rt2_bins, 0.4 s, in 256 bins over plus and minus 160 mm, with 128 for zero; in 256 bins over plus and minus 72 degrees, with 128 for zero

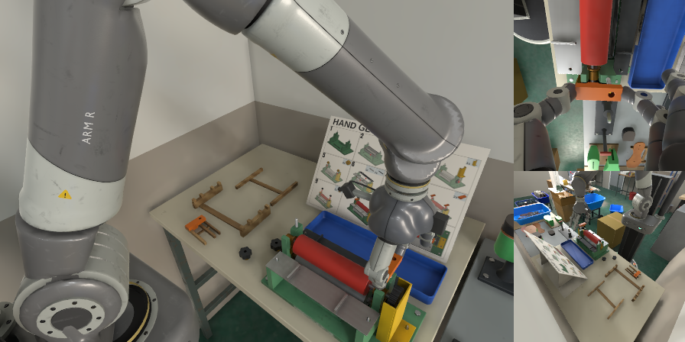R 434 -310 1042, 2 0 -100, 99 -12 2, 59, tips 0 -43 175, 30 95 177, 0 39 178, -30 97 176. Base. Camera 16 -368 1518, 64 54 -55, 59 -80 -10

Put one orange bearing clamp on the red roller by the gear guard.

0 127 127 125 129 128 128 181 128 128 128 128 128 128 128 128 128 128 128 128 128 128 128
